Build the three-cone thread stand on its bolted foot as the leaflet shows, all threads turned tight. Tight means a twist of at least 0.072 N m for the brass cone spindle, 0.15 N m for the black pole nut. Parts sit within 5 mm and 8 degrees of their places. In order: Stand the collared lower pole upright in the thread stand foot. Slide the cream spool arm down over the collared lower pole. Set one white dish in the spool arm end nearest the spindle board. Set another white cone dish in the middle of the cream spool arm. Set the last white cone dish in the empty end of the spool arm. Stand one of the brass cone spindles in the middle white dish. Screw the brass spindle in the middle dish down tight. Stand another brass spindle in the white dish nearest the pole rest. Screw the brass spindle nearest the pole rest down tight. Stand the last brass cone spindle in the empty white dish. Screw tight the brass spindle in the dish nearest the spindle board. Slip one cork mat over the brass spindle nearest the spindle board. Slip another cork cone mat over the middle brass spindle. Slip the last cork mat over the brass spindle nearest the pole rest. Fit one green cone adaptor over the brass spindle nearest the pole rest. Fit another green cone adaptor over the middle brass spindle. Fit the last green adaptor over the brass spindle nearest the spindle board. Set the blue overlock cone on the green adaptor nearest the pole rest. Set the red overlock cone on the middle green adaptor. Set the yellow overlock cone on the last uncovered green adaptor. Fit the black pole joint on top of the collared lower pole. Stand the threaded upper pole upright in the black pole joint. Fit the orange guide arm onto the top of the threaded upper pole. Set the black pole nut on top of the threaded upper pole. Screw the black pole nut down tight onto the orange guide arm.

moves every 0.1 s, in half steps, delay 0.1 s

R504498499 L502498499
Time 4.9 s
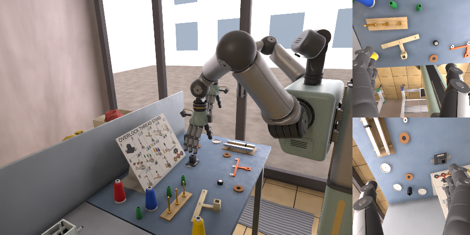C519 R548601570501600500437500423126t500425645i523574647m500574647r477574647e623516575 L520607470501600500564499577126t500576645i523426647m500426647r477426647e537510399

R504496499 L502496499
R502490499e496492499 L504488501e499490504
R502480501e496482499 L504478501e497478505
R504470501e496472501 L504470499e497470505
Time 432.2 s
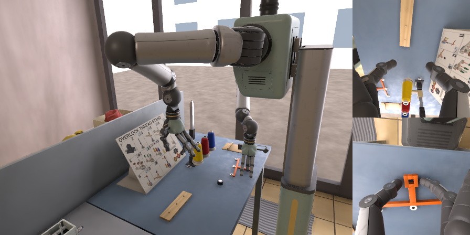C519 R589671522500600499463500407030t500475645i523600632m500523647r477603629e597563594 L493614471501600499415501552054t500537645i523398629m500465647r477397629e462506415

Rt500505500m500495500
Rt500505500m500495500
Rt500504499m500493498r500499501
Rt500513495i500500499m500479491r500495504
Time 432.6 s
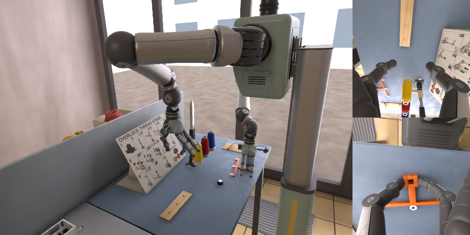C519 R589671522500600499463500407022t500479645i523600632m500519647r477603629e597563594 L493614471501600499415501552054t500537645i523398629m500465647r477397629e462506415

Rt500521490i500497503m500467482r500494505
R500496500t500524488i500494504m500465480r500494505
R498472497500498500500t500523490i500494504m500467483r500494505
R493448493500492500500t500517493i500495504m500476487r500494505
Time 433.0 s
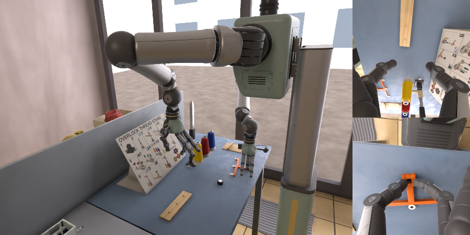C519 R589670522501600500463500407009t500484643i523594636m500511644r477597634e597563594 L493614471501600499415501552054t500537645i523398629m500465647r477397629e462506415

R477442479500480500500i500493504m500475486r500493505e469500491
R463452466500468500500t500518491i500493504m500474485r500493504e438514472
R456458459500464500500t500519491i500496503m500473485e422520461
R456460459500462500500t500520490i500494503m500472483r500495503
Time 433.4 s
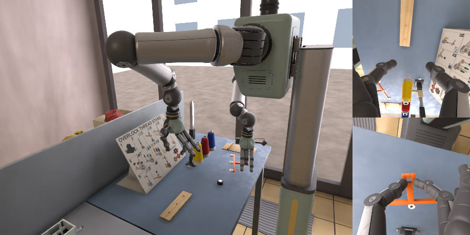C519 R583659517500600499480499402009t500484643i523586641m500511644r477588640e591563593 L493614471501600499415501552054t500537645i523398629m500465647r477397629e462506415

R457460461502462499500i500495503r500493504e407506452
R457458461502462499500i500499501r500493504e384486445
R457458461501462502500i500498501e372464445
R458458462501462502500i500499500r500497501e376448443
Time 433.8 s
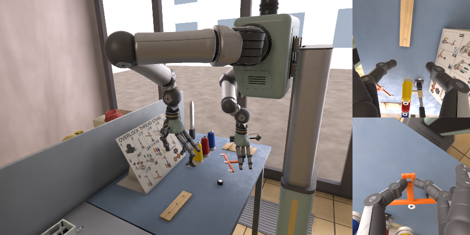C519 R573650508500600499509499400009t500484643i523584643m500511644r477582644e571564582 L493614471501600499415501552054t500537645i523398629m500465647r477397629e462506415

R458458462502464499500i500502499r500498501e386438441
R460458461502464499500i500500499r500498501e397428439
R461458463500462500500e410418441
R461460467500462500500i500500499e423414444
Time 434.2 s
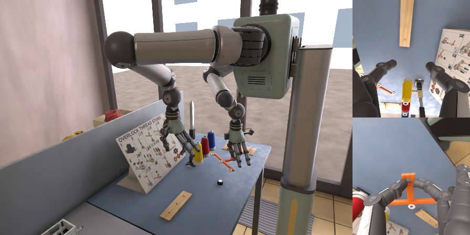C519 R563641500500600500536500407009t500484643i523583643m500511644r477579645e546551569 L493614470501600499415501552054t500537645i523398629m500465647r477397629e462506415

R462460472500462500500i500497501r500499500e441420454
R461458475500462500500i500496502e461436467
R463458478500464500500e475450482
R465458484500464500500e480450491
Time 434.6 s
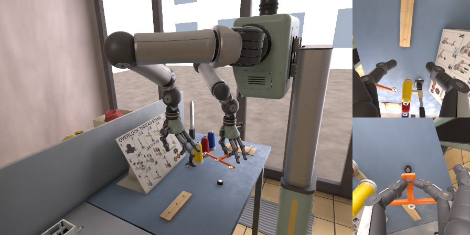C519 R554632494500600500561500421009t500484643i523580644m500511644r477578645e532534558 L493614470501600499415501552054t500537645i523398629m500465647r477397629e462506415

R465458489500462500500e479434485
R464458491500462500500e481428488
R466458495500464500500e489440502
R468458501500462500500e497450507
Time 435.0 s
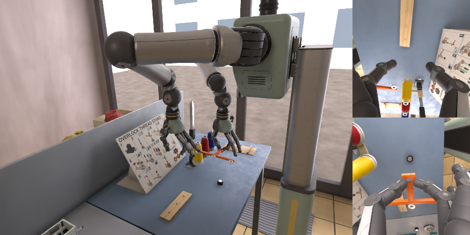C519 R546623492501600500581500441009t500484643i523578645m500511644r477578645e528521555 L493614470501600499415501552054t500537645i523398629m500465647r477397629e462506415

R469458507500462500500
R470460512500464500500
R470458516498464501500
R471458518498462501500
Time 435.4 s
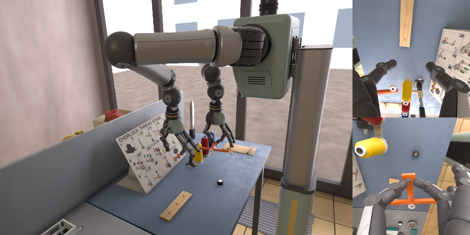C519 R539614493501600500594499466009t500484643i523578645m500511644r477578645e527511557 L493614470501600499415501552054t500537645i523398629m500465647r477397629e462506415

R473458521501462502500
R475458527501462502500
R475460532500464500500
R475460536500464500500
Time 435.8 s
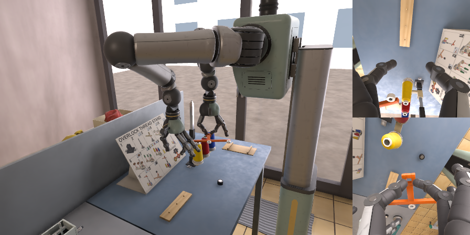C519 R532605498500600500600500494009t500484643i523578645m500511644r477578645e530502562 L493614470501600499415501552054t500537645i523398629m500465647r477397629e462506415

R476458541500462500500
R478458544500462500500
R480458548500462500500
R479458550500462500500e536454536
